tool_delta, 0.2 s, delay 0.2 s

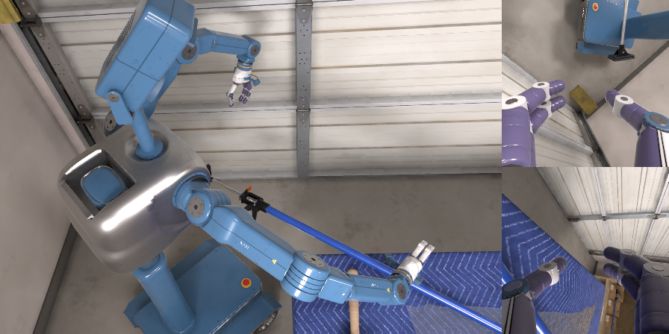R 428 1293 625, 62 41 67, 29 -91 29, 46, tips 0 -32 145, 12 31 146, -12 31 146. L -166 1208 1296, -29 92 -25, -62 -38 -69, 50, tips 0 34 146, 12 -33 147, -12 -33 147. Camera 2216, -7 78 62, 100 9 0

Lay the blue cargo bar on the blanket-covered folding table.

done
